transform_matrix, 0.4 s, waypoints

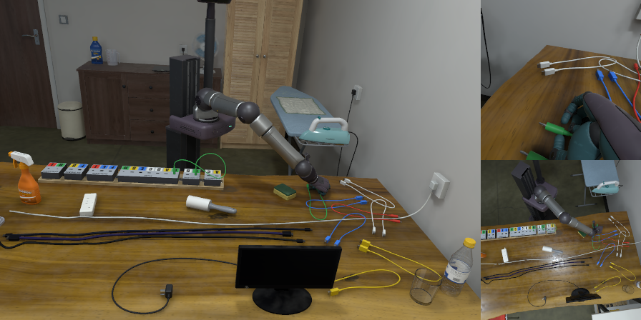R 687 128 747, -28 41 -87, 84 55 -1, 9, tips 17 30 106, 18 64 107, 6 43 74, -10 40 66, -21 39 60. Base. Camera 1215 -1425 1647, -49 76 -43, 82 57 7
matrix: -0.472 0.837 -0.276 0.687 0.729 0.546 0.412 0.128 0.496 -0.006 -0.868 0.747; gripper: 0.009; thumb: 0.017 0.030 0.106; index: 0.018 0.064 0.107; middle: 0.006 0.043 0.074; ring: -0.010 0.040 0.066; little: -0.021 0.039 0.060
base: 0.000 0.000 0.000

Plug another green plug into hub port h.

matrix: -0.472 0.837 -0.276 0.687 0.729 0.547 0.412 0.128 0.496 -0.007 -0.868 0.746; gripper: 0.002; thumb: 0.017 0.034 0.107; index: 0.018 0.058 0.108; middle: 0.006 0.044 0.074; ring: -0.010 0.040 0.065; little: -0.022 0.039 0.060
